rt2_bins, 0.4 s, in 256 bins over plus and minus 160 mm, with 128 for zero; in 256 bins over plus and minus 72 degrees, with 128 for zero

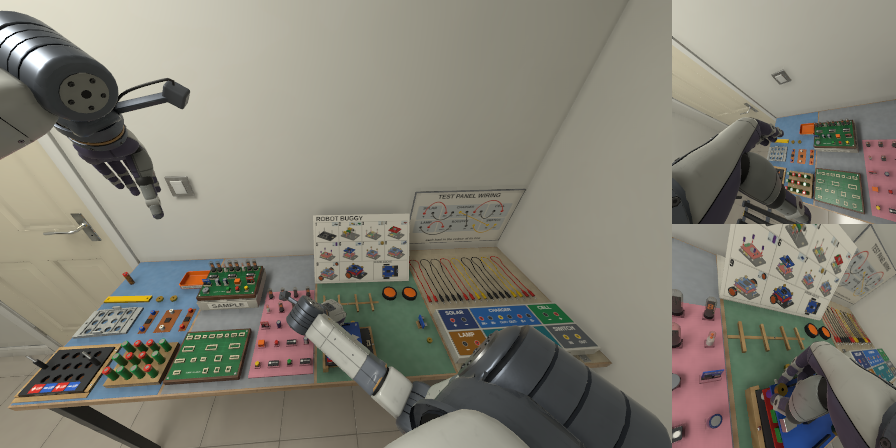R 469 -284 91, 0 0 -100, 26 -96 0, 6, tips 16 32 124, 15 61 126, 7 44 64, -10 42 57, -22 41 51. L 616 -6 588, 0 0 -100, -100 0 0, 96, tips 15 12 123, 21 -106 124, 4 -106 125, -13 -107 122, -28 -104 102. Base. Camera 123 -51 787, 65 -50 -57, -60 -80 0

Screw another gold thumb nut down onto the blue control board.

0 128 128 128 128 128 213 225 128 125 128 128 132 128 128 128 129 128 128 128 129 127 129 128 128 128 128 128 128 0 128 128 128 128 128 128 128 128 128 128 128 128 128 128 128 128 128 128
